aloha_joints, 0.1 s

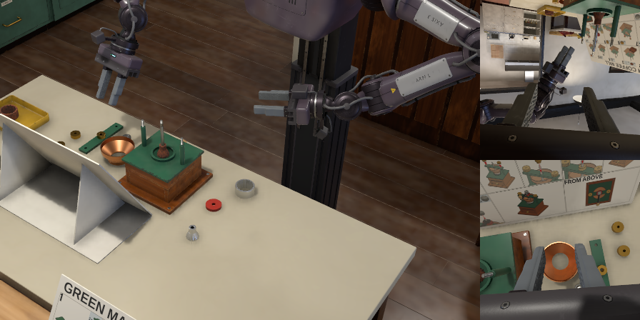R joints 97 65 -112 122 -55 -30 -42, 494 -241 199, 50 2 -86, 3 -100 0, 34. L joints 50 84 -126 136 31 20 33, 283 80 229, 48 -87 -12, 88 48 0, 53. Torso joints 815. Base. Camera 1402 938 1200, -60 -49 -63, -65 76 3
[0.880, 1.470, -2.193, 2.378, 0.536, 0.353, 0.568, 0.48, 1.692, 1.139, -1.955, 2.133, -0.962, -0.516, -0.735, 0.31, 0.815, 0.000, 0.000, 0.000]

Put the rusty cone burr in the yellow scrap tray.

[0.882, 1.474, -2.193, 2.381, 0.533, 0.353, 0.568, 0.48, 1.730, 0.958, -1.944, 2.175, -1.070, -0.534, -0.507, 0.31, 0.814, 0.000, 0.000, 0.000]
